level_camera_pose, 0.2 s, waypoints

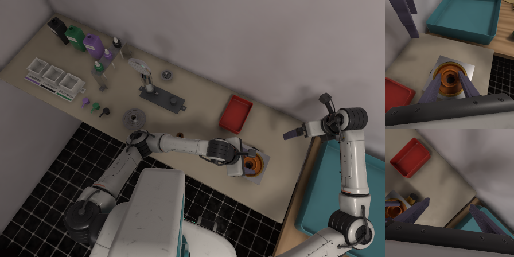R 435 855 297, -3 98 17, 99 0 17, 128. L 238 916 195, 58 81 1, 2 0 -100, 55. Camera 992, 1 94 35, 100 -1 0
R609714324497598517599500517128 L559729299558581501502500400055

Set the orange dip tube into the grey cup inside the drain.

L559730299560580501502500400045
